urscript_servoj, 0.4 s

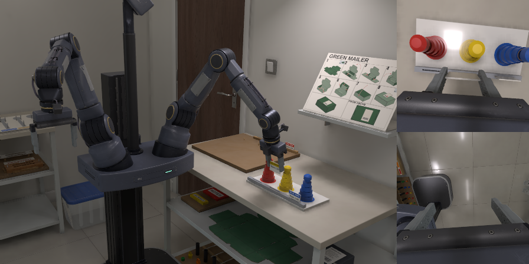R joints 33 -10 3 102 -17 78 -28, 282 -429 326, 0 0 -100, 0 -100 0, 110. L joints -6 35 -34 97 -21 42 83, 461 419 122, 0 27 -96, 100 -1 -1, 59. Torso joints 539. Base. Camera 1526 -768 754, -77 56 -30, 59 81 1
servoj([0.5705, -0.1734, 0.0450, 1.7798, -0.2993, 1.3644, -0.4886]) # right
rq_move(0) # right
servoj([-0.1060, 0.6152, -0.5968, 1.6854, -0.3748, 0.7303, 1.4544]) # left
rq_move(118) # left
set_torso([0.539])
set_base([0.000, 0.000, 0.0000])

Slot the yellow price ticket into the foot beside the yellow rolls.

servoj([0.5709, -0.1756, 0.0439, 1.7813, -0.2988, 1.3645, -0.4906]) # right
servoj([-0.0783, 0.7856, -0.5699, 1.6425, -0.3380, 0.6208, 1.5105]) # left
rq_move(138) # left
set_base([0.000, 0.000, 0.0002])
